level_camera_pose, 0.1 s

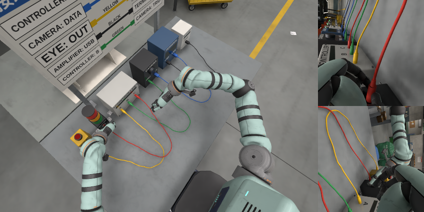R 3 660 293, -45 84 31, -57 0 -82, 35, tips 13 7 94, 13 72 94, 5 37 62. L -244 778 204, -43 82 37, -64 0 -77, 4, tips 17 -26 89, 15 -49 91, 5 -38 53. Base. Camera 821, 2 92 38, 100 -2 0
R501665323455584531443500418035t500500500i500500500m500500500 L439695301457582537436500423004t500500500i500500500m500500500 B500500500

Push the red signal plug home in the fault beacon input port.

L441693300457582537436500423015t498509502i498489500m500501503
